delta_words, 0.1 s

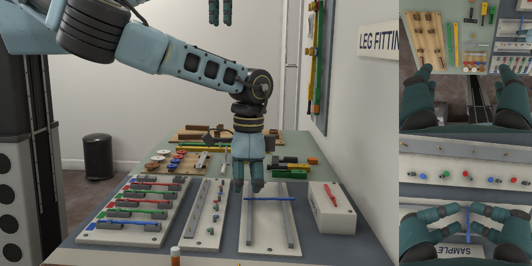R 92 296 729, -1 100 1, 5 0 100, 13, tips 19 -15 109, 19 14 110, -19 15 109, -19 -15 109. L 60 -66 1084, 0 100 0, -13 0 -99, 112, tips 19 66 131, 19 -66 131, -19 -66 131, -19 66 131. Base. Camera 316, 0 23 97, 100 1 0

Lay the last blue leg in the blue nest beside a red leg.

R right 44 down 6 away 3 ccw 1 tipright 1 open 1t500500500i500500500m500500501r500500501 L right 0 B500500500
